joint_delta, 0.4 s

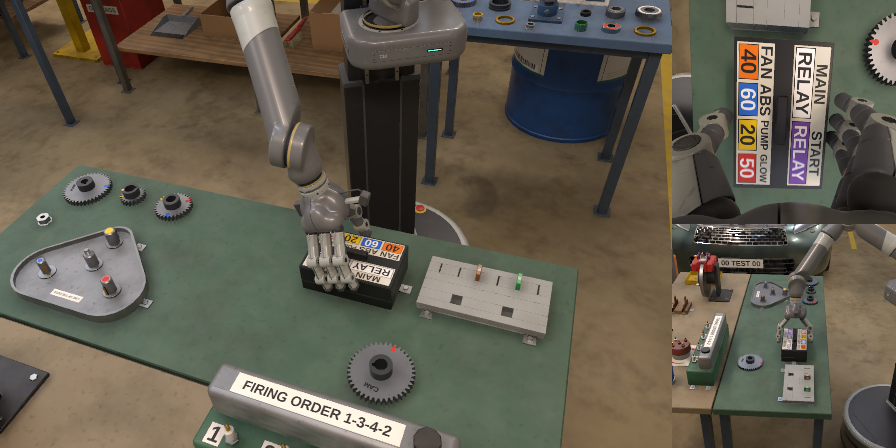R joints 62 62 44 100 -40 38 7, 591 -180 71, 18 32 -93, 88 -47 1, 135, tips 0 -83 175, 30 75 178, 0 75 178, -30 75 178. Torso joints 852. Base. Camera 1395 -250 914, -73 4 -68, 12 99 -7

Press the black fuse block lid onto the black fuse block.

R505485508506505510497512t500496501i500510500m500509500r500510500 B500500500
